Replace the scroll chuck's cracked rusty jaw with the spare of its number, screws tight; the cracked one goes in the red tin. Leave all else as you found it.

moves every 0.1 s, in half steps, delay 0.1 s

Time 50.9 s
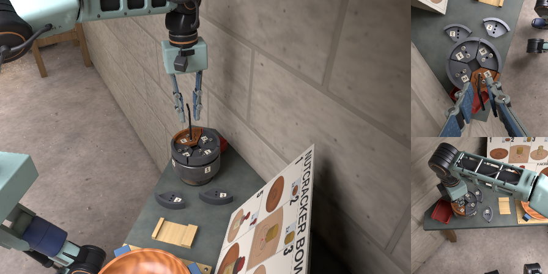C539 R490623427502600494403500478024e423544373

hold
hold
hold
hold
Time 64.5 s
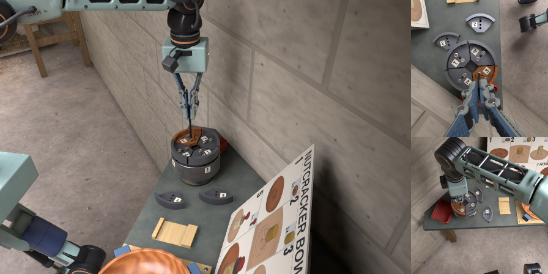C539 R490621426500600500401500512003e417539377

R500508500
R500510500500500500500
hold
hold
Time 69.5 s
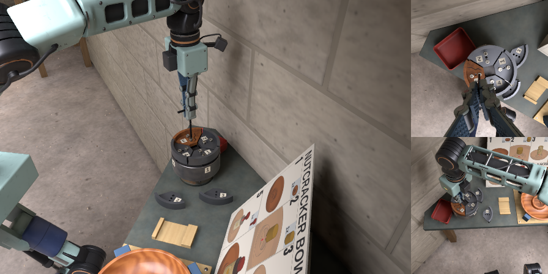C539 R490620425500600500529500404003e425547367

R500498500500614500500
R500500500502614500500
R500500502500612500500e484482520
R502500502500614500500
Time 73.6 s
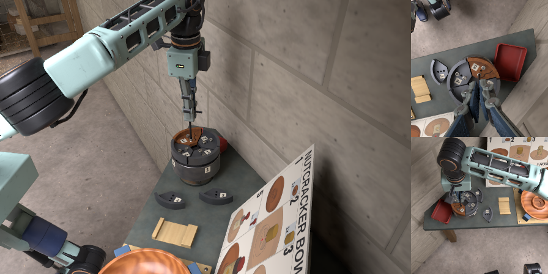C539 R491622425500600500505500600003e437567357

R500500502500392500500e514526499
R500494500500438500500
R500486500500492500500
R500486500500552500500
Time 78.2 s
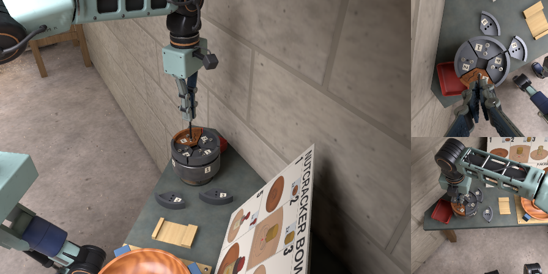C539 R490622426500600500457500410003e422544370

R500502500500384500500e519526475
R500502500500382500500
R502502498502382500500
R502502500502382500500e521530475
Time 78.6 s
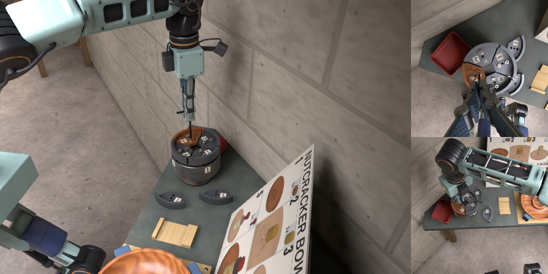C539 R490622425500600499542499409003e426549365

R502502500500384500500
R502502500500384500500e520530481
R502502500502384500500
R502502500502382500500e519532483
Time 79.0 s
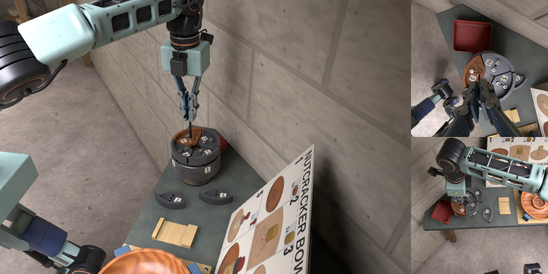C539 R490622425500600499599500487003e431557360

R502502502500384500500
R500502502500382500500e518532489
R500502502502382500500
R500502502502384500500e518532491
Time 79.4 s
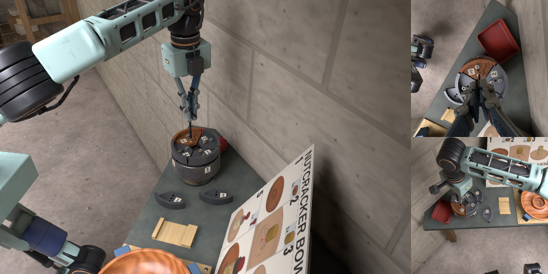C539 R491622425500600499573500568003e435563358

R500502502500382500500
R500502502500382500500
R500502502500384502500e515530497
R502500502500392500500
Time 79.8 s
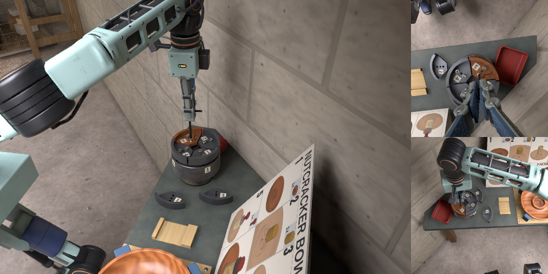C539 R491621425501600500493500600003e438569357

R500494502500436500500
R500486500500494500500
R500488500500554500500e495488505
R498496502500596500500e491482504
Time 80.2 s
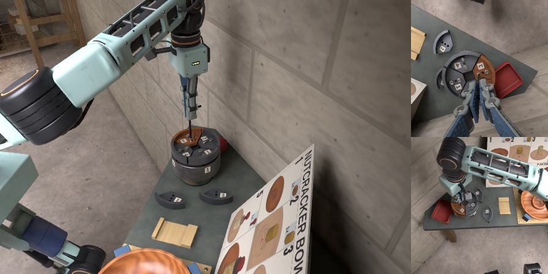C539 R491620426500600500464500593003e438569357

R497500504500614502500
R497498504500614500500e487474506
R498500502500614500500
R496500501502616500500
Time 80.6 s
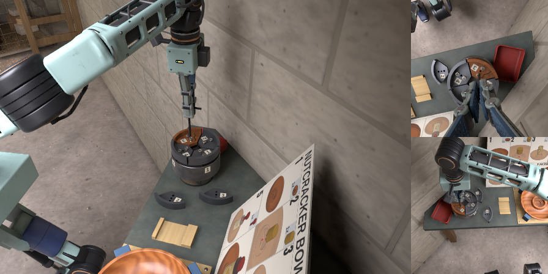C539 R490620426500600500536500593003e436565359

R497498504502618500500e484472507
R497498504500616500500
R497500504500614502500e486474512
R495500503500616500500
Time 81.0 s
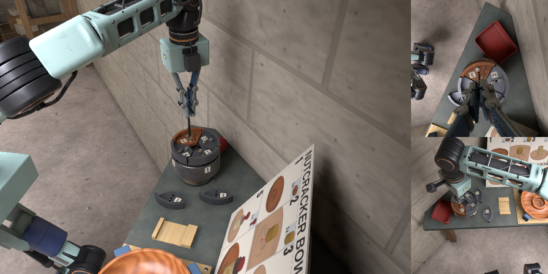C539 R490620427500600500598500521003e432557361

R497500504500616500500e481474513
R497498506500614500500
R497500504502614500500
R497500504502618500500e481474517
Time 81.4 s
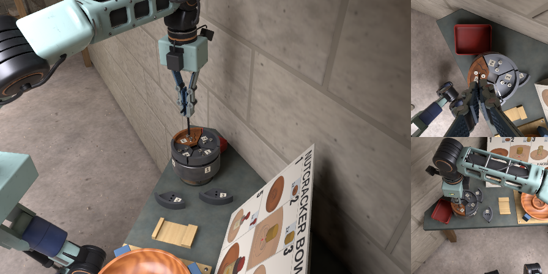C539 R489620428500600500585500447003e429552364

R497500504500616500500
R497500506500614500500e484478521
R497498506500614500500
R499500504502616500500
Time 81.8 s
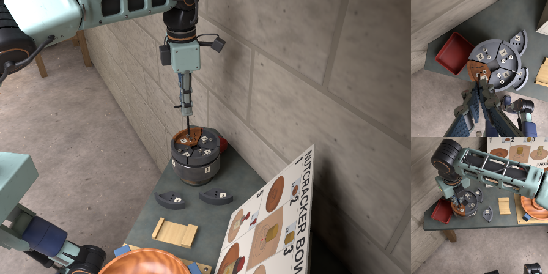C539 R488620429500600500503500400003e423545369

R499498506502616500500e484480523
R497498506500618500500
R499500504500616500500
R499500504500608500500e486486520
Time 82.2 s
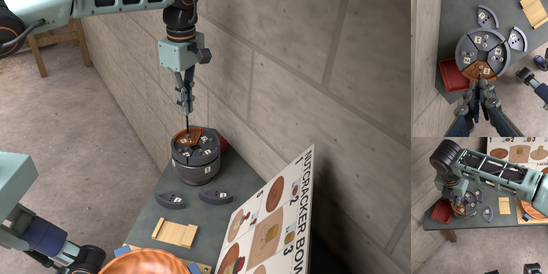C539 R488620430500600500431500427003e420542374

R500504502500576500500
R500510500500536500500
R500510500500514500500
R500506500
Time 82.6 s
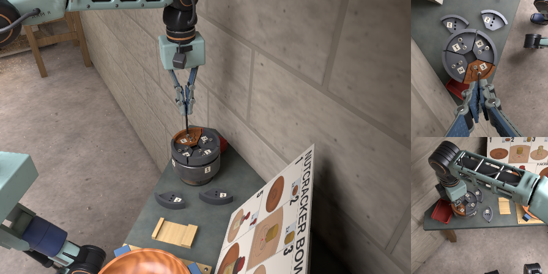C539 R488621430500600500403500477003e418540377

R500508500
R500510500
hold
R500502500
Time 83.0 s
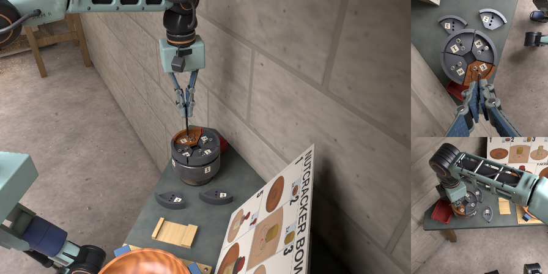C539 R488623430500600500402500478003e419540377

hold
hold
R500502500500456500500
R498502500500408500500e512514478
R498502500500392500500
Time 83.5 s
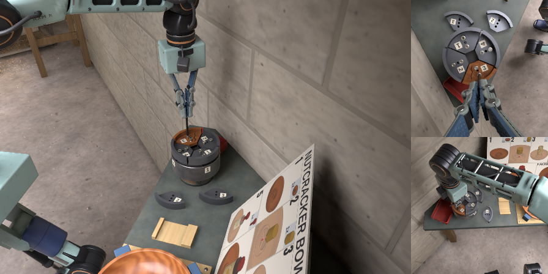C539 R488623430500600500410500456003e419540376

R500502498502392500500
R500502500500390502500e521520475
R500502500500390500500
R500502500500390500500
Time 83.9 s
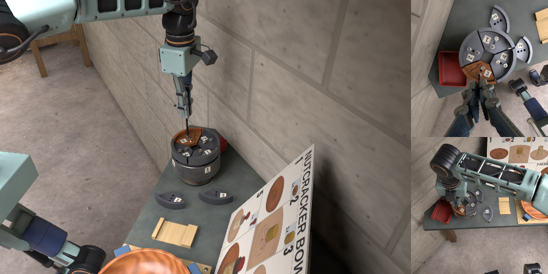C539 R488622430500600499472499404003e422544371

R500502500502390500500e521526475
R502502500500390500500
R502502500500392500500e522530478
R502502500502390500500
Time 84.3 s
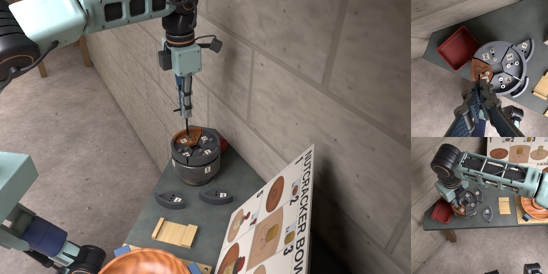C539 R488622430500600499552499414003e426549367

R502502500502392500500
R502502500502390500500e519528483
R502502502500392500500
R502502502500392500500e521532485
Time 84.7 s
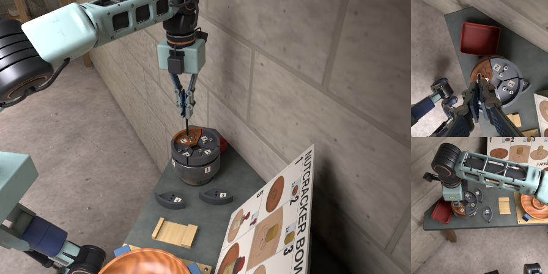C539 R488622429500600500599500490003e431556363

R500502502502390500500
R500502500502390500500
R500502502502392500500e518532491
R500502502500392500500
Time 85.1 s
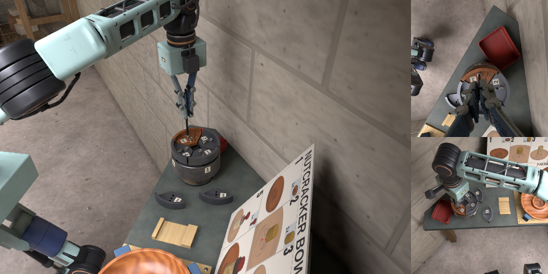C539 R488622430501600500574500567003e435562360

R500502502500390502500e517530495
R500502502500390502500
R500502502500390502500e517530497
R500502502500392500500
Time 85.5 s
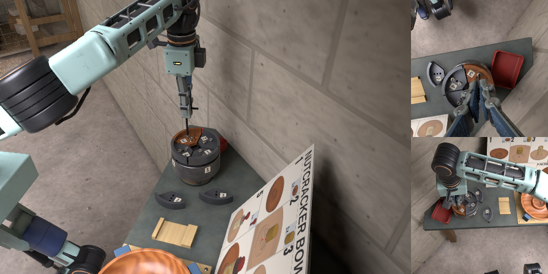C539 R488622430500600500510500599003e437566359

R500500502502400500500
R500494500502442502500e506514501
R500486500500496502500
R498486500500552500500
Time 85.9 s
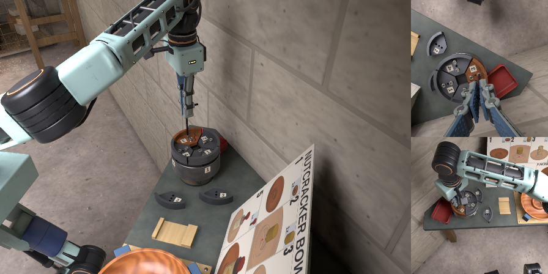C539 R488621430499600500459499591003e439570360

R498494500500594498500e490478500
R500500498500612500500
R500500498500612502500e487476504
R498500500500612500500
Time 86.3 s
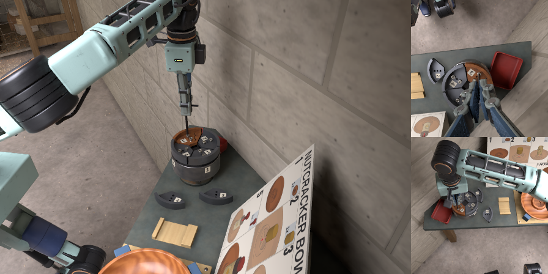C539 R488620430500600500535500594003e437565360

R500500500500614500500e485474503
R500500500500614500500
R500500500502616500500e482472507
R498498500502614500500
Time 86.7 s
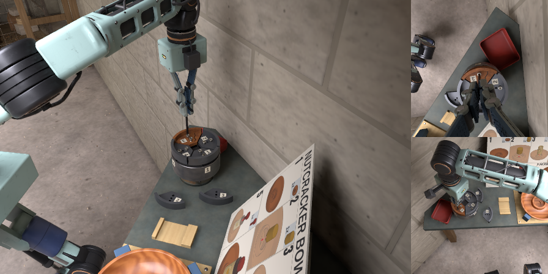C539 R488620430500600500594500535003e433559361

R498498500500614500500e482474509
R498500500500614502500
R498500500500614502500
R500498500500614500500e481472515
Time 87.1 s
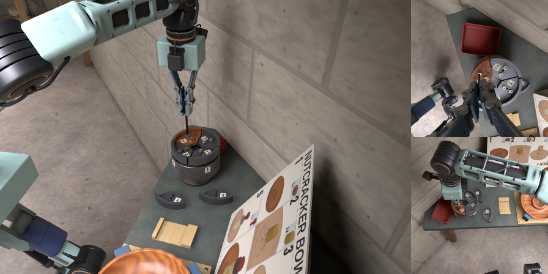C539 R488620430499600500587500450003e429552364

R500500502500612500500
R500500502500614500500e481476517
R500498502500614500500
R500500500500614500500
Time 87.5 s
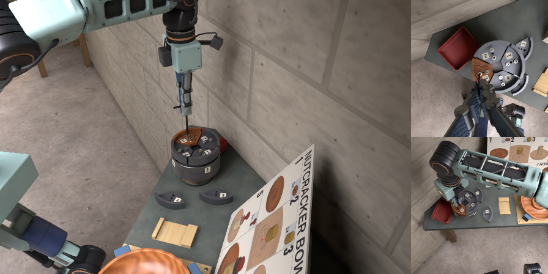C539 R488620430500600500519500402003e425547368

R500500500500612500500e481480517
R500500502500612500500
R500500500500614500500
R502498500500614498500e482482519
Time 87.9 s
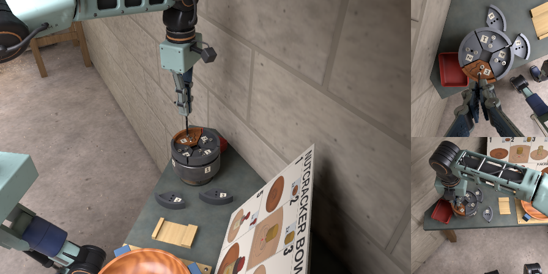C539 R488621430499600500438499422003e421542374

R502498500500614498500
R502500500502612500500
R500500500502608500500
R500500500500576500500e492494513
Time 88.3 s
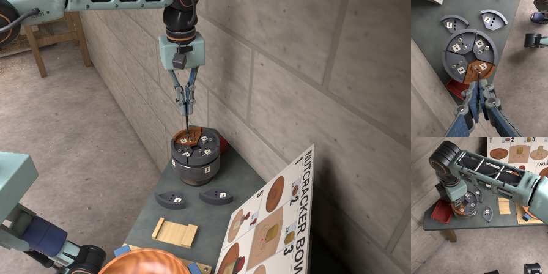C539 R488620430500600500401500485003e418540377

R500502502500538500500
R500504500500514500500
R500504500
R500508498500500500500
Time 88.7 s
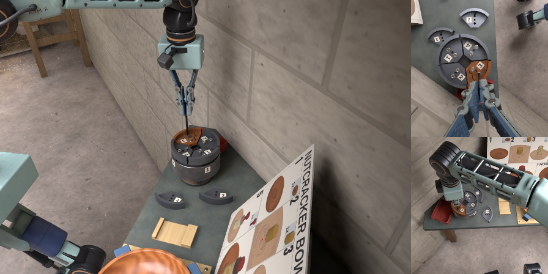C539 R488621430500600500401500512003e417539379

R500510498
R500508500
hold
hold
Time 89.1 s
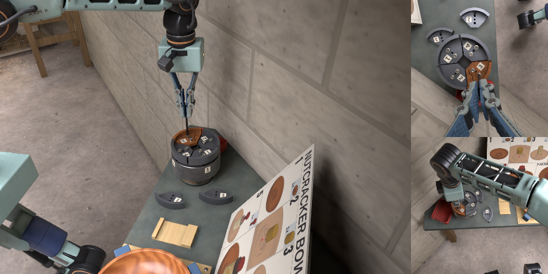C539 R488622430500600500401500513003e417539379

R500502500500452500500
R500502500500402500500
R500502500500386500500e519516473
R500502500500382500500
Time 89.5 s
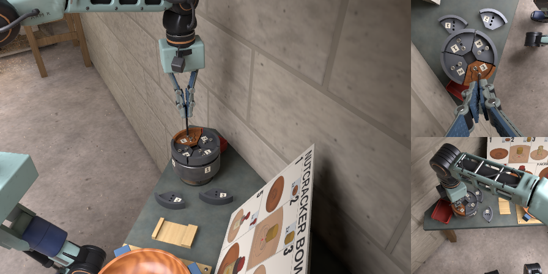C539 R488622430500600500410500456003e419541376

R500502500500382500500
R500502500500384500500e519520473
R500502498500382500500
R500502498502382500500
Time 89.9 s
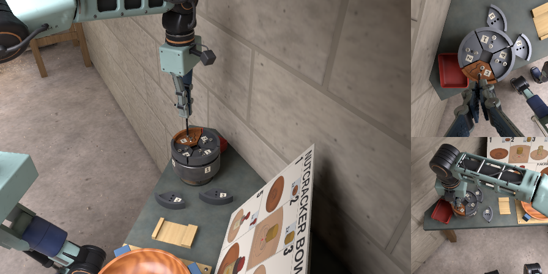C539 R488622430500600500477500403003e423545370

R500502500500382500500e521526473
R502502500500382500500
R502502500500382500500
R502502500502382500500e522530478
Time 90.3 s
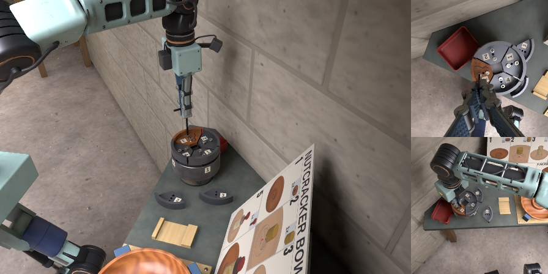C539 R488622430500600500562500421003e427550366

R502502500500384500500
R502502500500384500500e522534482
R502502500502384500500
R502502500502384500500
